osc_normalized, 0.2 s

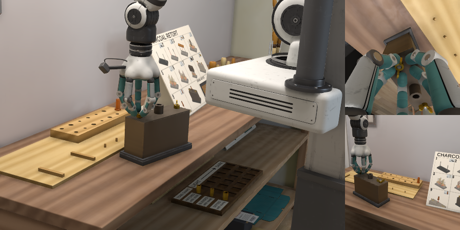R 466 89 142, 0 0 -100, 16 -99 0, 24, tips 0 -20 147, 20 -6 147, 12 16 146, -12 16 147, -20 -6 147. Base. Camera -531 1188 580, 60 -75 -29, -77 -64 6

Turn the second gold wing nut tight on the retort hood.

[-0.003, -0.016, 0.002, 0.003, -0.013, -0.645, 0.71, 0.000, 0.000, 0.000, 0.000, 0.000, 0.000, 0.000, 0.000, 0.000, 0.000, 0.000, 0.000, 0.000, 0.000, 0.000, 0.000, 0.000, 0.000]
